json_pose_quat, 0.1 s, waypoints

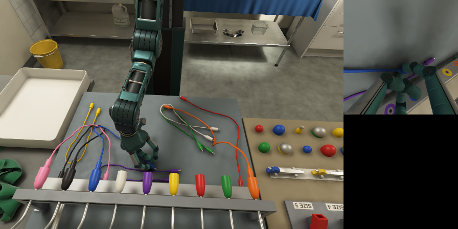R 534 -6 870, 35 42 -84, 54 65 55, 21, tips 0 30 106, 11 6 149, -12 7 150. Base. Camera 820 67 1526, -61 0 -79, -3 100 3
{"arm": {"position": [0.534, -0.006, 0.870], "rotation": [0.095, 0.325, 0.902, 0.268], "gripper": 0.021, "thumb": [0.000, 0.030, 0.106], "index": [0.011, 0.006, 0.149], "middle": [-0.012, 0.007, 0.150]}, "base": [0.000, 0.000, 0.000]}

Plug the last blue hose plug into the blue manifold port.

{"arm": {"position": [0.534, -0.006, 0.900], "rotation": [0.108, 0.366, 0.886, 0.263], "gripper": 0.018, "thumb": [0.000, 0.030, 0.107], "index": [-0.010, -0.006, 0.133], "middle": [0.009, -0.005, 0.135]}}
